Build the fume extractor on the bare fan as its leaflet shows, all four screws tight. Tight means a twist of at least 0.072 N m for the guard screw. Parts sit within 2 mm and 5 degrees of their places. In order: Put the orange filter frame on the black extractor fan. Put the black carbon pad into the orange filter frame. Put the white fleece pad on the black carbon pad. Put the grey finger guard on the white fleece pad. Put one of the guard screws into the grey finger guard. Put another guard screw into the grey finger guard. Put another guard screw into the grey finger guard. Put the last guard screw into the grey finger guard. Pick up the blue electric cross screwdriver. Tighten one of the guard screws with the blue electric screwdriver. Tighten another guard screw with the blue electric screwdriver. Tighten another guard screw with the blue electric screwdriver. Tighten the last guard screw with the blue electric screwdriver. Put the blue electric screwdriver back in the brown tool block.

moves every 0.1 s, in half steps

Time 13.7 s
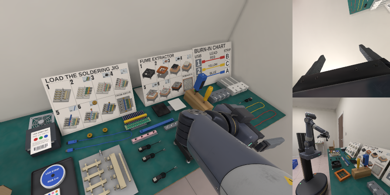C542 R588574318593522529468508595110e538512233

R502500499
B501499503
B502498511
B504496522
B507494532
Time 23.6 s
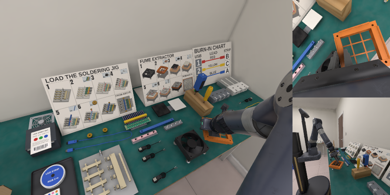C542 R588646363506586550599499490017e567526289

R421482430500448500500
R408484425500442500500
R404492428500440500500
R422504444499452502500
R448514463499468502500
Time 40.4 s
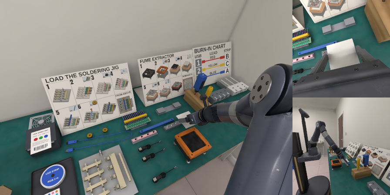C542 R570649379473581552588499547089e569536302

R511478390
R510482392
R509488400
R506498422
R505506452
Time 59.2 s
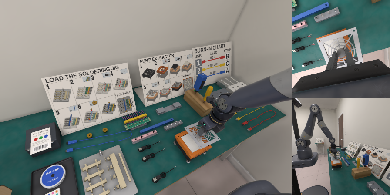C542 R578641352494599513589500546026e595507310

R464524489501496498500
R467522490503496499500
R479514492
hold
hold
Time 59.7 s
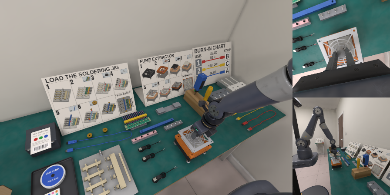C542 R572645351494599514588498548026e590509312

hold
hold
hold
R503498499
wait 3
R502518501497500501500
R502536501
R502538501
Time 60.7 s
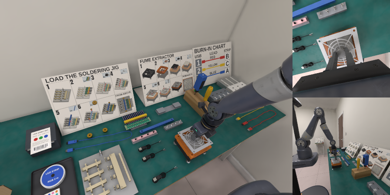C542 R573649351494599512588500548026e589512316

R503530499
R503522499
R500516500
R500508500
hold
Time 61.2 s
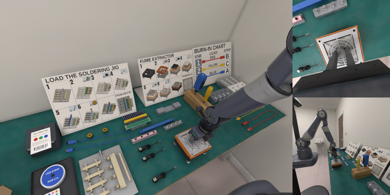C542 R573655351494599513588499548026e587516321

hold
hold
R503502499500500500515
hold
hold
hold
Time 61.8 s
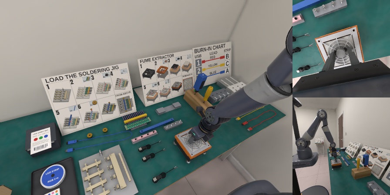C542 R573655351494599512588499548041e587516321

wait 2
R497478507
R495460524498500499492
R488464562494500498500
R479482597491500495491
R473502616491500495500
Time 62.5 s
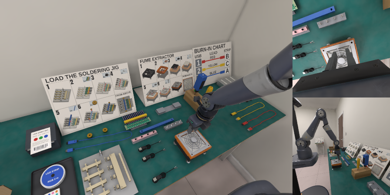C542 R570648363496600509588500548027e588516321

R475518619491500495494
R477538607491500496500
R482554587493500497500
R488556553495502496500
R496546522
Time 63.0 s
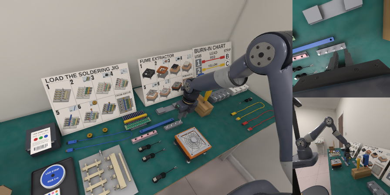C542 R565659389500600500588500547021e584535339

R499524504
R501506498502500501503
R501498498
R503498499500498500497
hold
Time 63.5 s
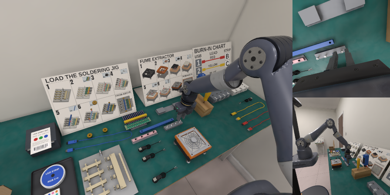C542 R565663390500600500588500548020e583537340

R501500498
hold
hold
hold
R502508501
R501516503
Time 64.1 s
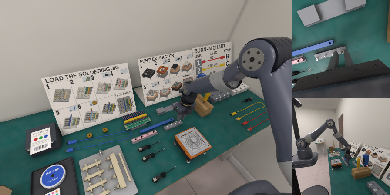C542 R565664390500600500588500548019e583538341

R501518503
R500514500
hold
R501502498
hold
hold
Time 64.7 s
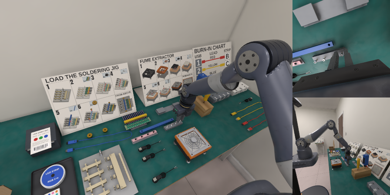C542 R564667390500600500588500548019e582540342

R503498499500502500481
hold
hold
hold
R501496498
R501486498
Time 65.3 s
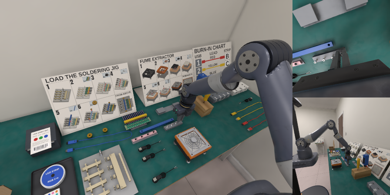C542 R565667390500600500588500547008e582540342

R501474498
R501466498
R501460496
R503446480
R503430458
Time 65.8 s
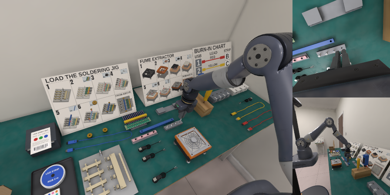C542 R565657388500600500588500547008e584533337

R503434429
R505446406
R507460391
R508472383
R506484381
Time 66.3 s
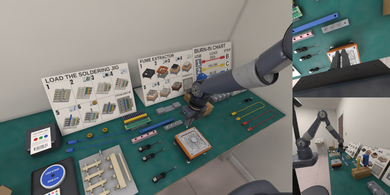C542 R565644363500600501588499547008e586515319

R507492385
R507502390
R506510398
R505518429
R503522463
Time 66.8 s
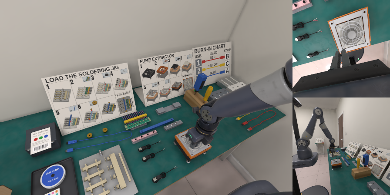C542 R566645336500600501588499547008e584509308

R501516485
hold
hold
R502500501
hold
R503506499
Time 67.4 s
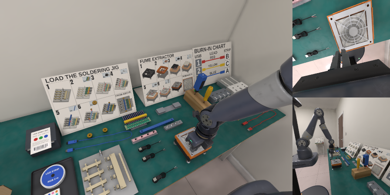C542 R566647334500600500588500547008e583510309

R503510499501498503500
R503512499
R502510501500500500500
R502510501
R503508499
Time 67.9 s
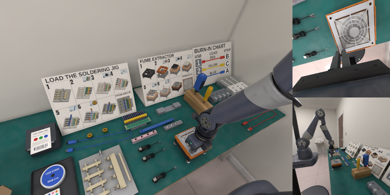C542 R566651334500600501588500548008e581511312

R503504499
hold
hold
R500508500
R500516500
R500518500
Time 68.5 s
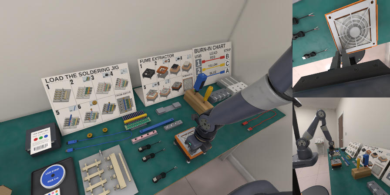C542 R566653334500600501588500547008e580513314

R503514499500500500514
R503508499500500500508
hold
hold
hold
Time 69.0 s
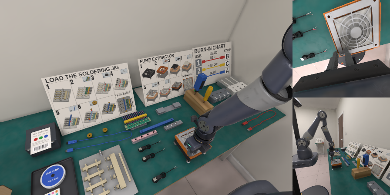C542 R567655334500600500588500547022e579515315

hold
hold
hold
R498478510
R496460526
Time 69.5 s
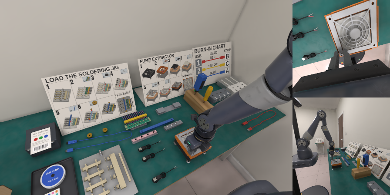C542 R566652336500600500588500548016e580514314

R489464564500500500504
R482478604
R480494623
R480506627
R478518626
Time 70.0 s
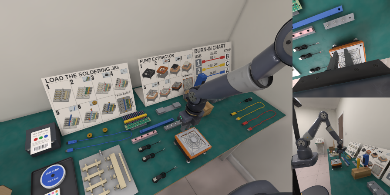C542 R561649365500600500588500548020e583518322

R478528620502500501500
R483546603502500501503
R488558579
R492556544502500501496
R499544515
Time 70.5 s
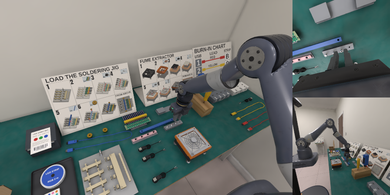C542 R558662387500600500588500548018e579536338

R502532501
R501524498
R501514498
R501504498
hold
hold
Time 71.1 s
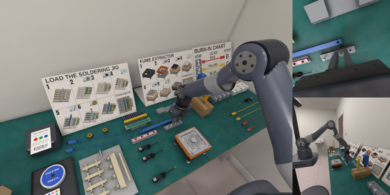C542 R558667387500600501588500548018e578540340

hold
R501498498500500500482
hold
hold
hold
R503496499
